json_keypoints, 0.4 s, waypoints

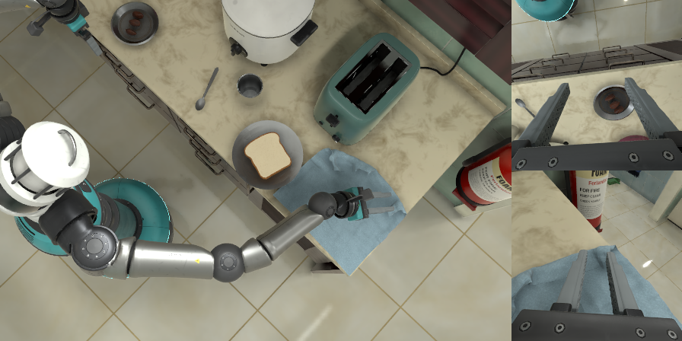R 631 -569 848, 69 -50 -52, -58 -82 2, 27. L 334 266 989, 0 0 -100, 0 100 0, 80. Camera 239 -454 2188, 14 14 -98, 72 -69 1
{"right": {"points": [547.8, -509.1, 910.7, 644.1, -549.9, 847.4, 617.2, -588.2, 848.4]}, "left": {"points": [334.0, 265.7, 1108.5, 334.0, 315.7, 988.5, 333.9, 215.7, 988.5]}}

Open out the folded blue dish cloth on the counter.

{"right": {"points": [546.6, -353.3, 943.1, 626.2, -398.9, 862.4, 594.4, -433.2, 864.0]}, "left": {"points": [333.7, 265.7, 1108.5, 333.7, 315.7, 988.5, 333.7, 215.7, 988.5]}}
